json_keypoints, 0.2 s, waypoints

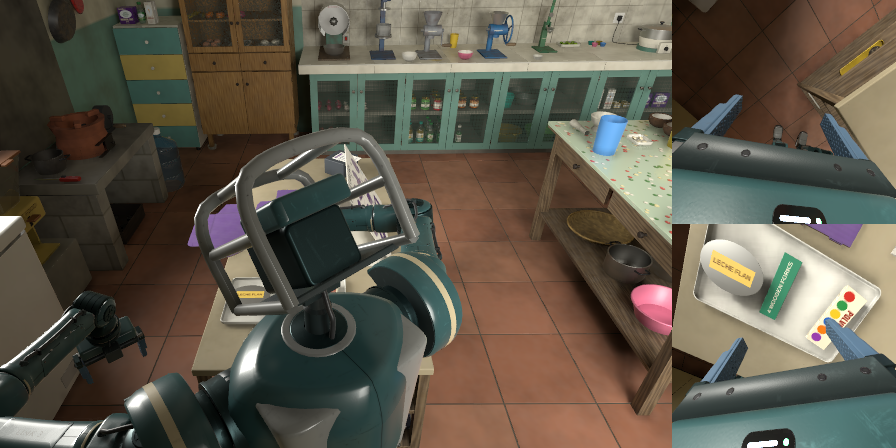R 533 -255 139, 20 0 -98, 2 -100 1, 110. L 525 228 143, 20 0 -98, 2 -100 0, 110. Base. Camera -337 248 980, 66 -51 -55, -62 -79 -1
{"right": {"points": [509.5, -254.5, 256.4, 531.8, -189.9, 138.2, 534.7, -319.9, 139.3]}, "left": {"points": [500.2, 227.3, 260.7, 525.7, 162.7, 143.3, 523.7, 292.7, 143.3]}, "base": [0.0, 0.0, 0.000]}

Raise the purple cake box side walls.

{"right": {"points": [509.1, -254.4, 256.7, 531.5, -189.9, 138.5, 534.4, -319.8, 139.6]}, "left": {"points": [499.8, 227.3, 261.0, 525.4, 162.7, 143.6, 523.4, 292.7, 143.5]}, "base": [6.1, 6.1, -0.010]}
